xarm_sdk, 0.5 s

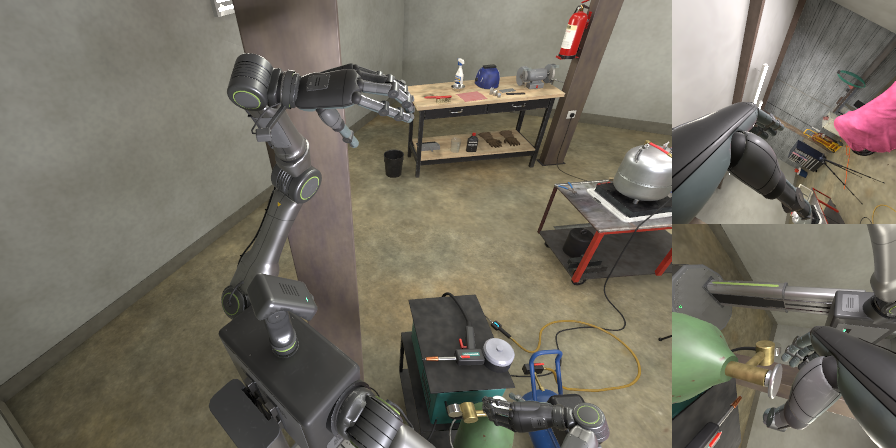R 493 -454 240, 34 74 -57, -91 42 0, 82, tips 18 5 148, 25 106 149, 5 106 149, -15 106 145, -33 111 128. L 334 -86 1157, 62 -35 -71, -19 81 -56, 114, tips 18 13 147, 25 -124 148, 5 -125 149, -15 -125 145, -33 -123 122. Camera -160 -477 1447, 52 57 -64, 68 -73 -9
right.set_servo_cartesian([493.1, -454.0, 240.3, 179.9, 55.0, -114.7])
right.set_gripper_position(614)
right.move_thumb(17.5, 5.5, 147.9)
right.move_index(25.2, 105.7, 148.9)
right.move_middle(4.5, 105.8, 149.2)
right.move_ring(-14.6, 106.0, 144.7)
right.move_little(-33.2, 111.3, 128.0)
left.set_servo_cartesian([334.1, -86.2, 1156.9, -141.7, 25.6, -147.9])
left.set_gripper_position(850)
left.move_thumb(17.9, 12.6, 147.0)
left.move_index(25.1, -124.1, 148.4)
left.move_middle(4.7, -124.5, 149.1)
left.move_ring(-14.9, -125.3, 144.6)
left.move_little(-33.4, -123.0, 122.4)

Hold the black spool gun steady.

right.set_servo_cartesian([493.5, -453.8, 284.9, 179.9, 55.1, -114.7])
right.set_gripper_position(617)
right.move_thumb(17.2, 5.0, 148.1)
right.move_index(25.3, 106.1, 148.9)
right.move_middle(4.3, 106.8, 149.5)
right.move_ring(-14.5, 106.3, 144.7)
right.move_little(-32.2, 107.6, 129.1)
left.set_servo_cartesian([334.2, -86.2, 1157.1, -141.6, 25.6, -147.9])
